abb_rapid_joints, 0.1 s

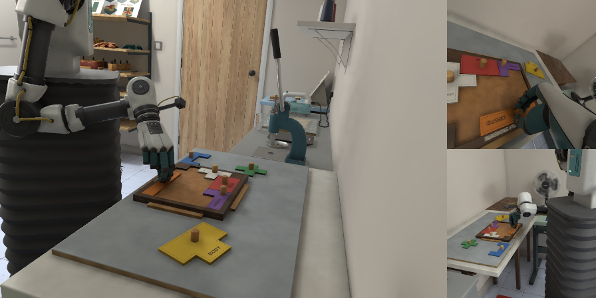R joints -20 3 123 -35 -90 72, 266 -346 888, 3 -4 -100, 27 -96 5, 11, tips 15 34 124, 24 60 126, 7 59 125, -10 42 56, -22 42 50. Torso joints 431. Base. Camera 200 -1107 1204, 27 92 -30, 96 -26 8
MoveAbsJ [-20.3,2.8,123.4,-35.3,-90.2,71.9], vmax, fine, tool0;
g_MoveTo 11.0;
Set_thumb [15.2,33.8,124.3];
Set_index [23.8,60.2,125.7];
Set_middle [6.7,59.3,125.3];
Set_ring [-10.0,42.4,55.8];
Set_little [-21.8,41.8,50.4];
Set_torso [430.7];
Set_base [0.0,0.0,0.0];

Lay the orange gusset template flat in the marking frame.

MoveAbsJ [-20.1,2.7,124.2,-35.4,-91.0,71.2], vmax, fine, tool0;
g_MoveTo 20.7;
Set_thumb [15.2,28.8,124.3];
Set_index [23.8,66.2,125.7];
Set_middle [6.7,65.3,125.3];
Set_ring [-10.0,41.4,57.8];
Set_little [-21.8,40.8,51.4];
Set_base [0.1,0.1,0.0];
